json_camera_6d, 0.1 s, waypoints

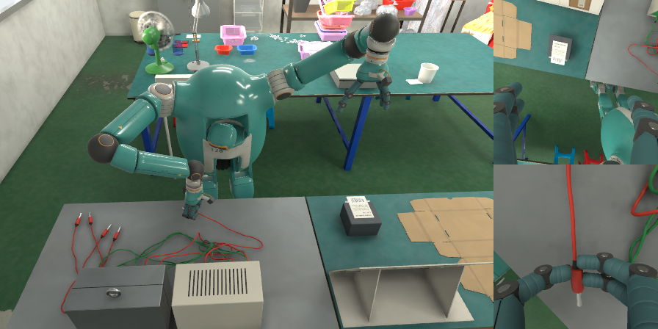R -206 192 1326, -10 74 67, -35 60 -72, 5, tips 0 -12 128, 12 8 130, -12 13 130. L 357 -180 1034, -2 76 65, -98 12 -17, 126, tips 0 75 145, 12 -74 147, -12 -74 147. Base. Camera 1052, 2 -76 -65
{"right": {"position": [-0.206, 0.192, 1.326], "rotation": [0.930, 0.309, -0.200, -0.354, 0.603, -0.715], "gripper": 0.005, "thumb": [0.000, -0.012, 0.128], "index": [0.012, 0.008, 0.130], "middle": [-0.012, 0.013, 0.130]}, "left": {"position": [0.357, -0.180, 1.034], "rotation": [0.207, 0.639, -0.741, -0.978, 0.120, -0.170], "gripper": 0.126, "thumb": [0.000, 0.075, 0.145], "index": [0.012, -0.074, 0.147], "middle": [-0.012, -0.074, 0.147]}, "base": [0.000, 0.000, 0.000]}

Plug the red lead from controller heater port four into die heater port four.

{"right": {"position": [-0.207, 0.173, 1.308], "rotation": [0.931, 0.306, -0.197, -0.349, 0.598, -0.721], "gripper": 0.000, "thumb": [0.000, 0.010, 0.110], "index": [0.012, -0.012, 0.116], "middle": [-0.012, -0.008, 0.116]}, "left": {"position": [0.356, -0.179, 1.034], "rotation": [0.207, 0.641, -0.739, -0.978, 0.120, -0.169], "gripper": 0.126, "thumb": [0.000, 0.075, 0.145], "index": [0.012, -0.074, 0.147], "middle": [-0.012, -0.074, 0.147]}, "base": [0.000, 0.000, 0.000]}
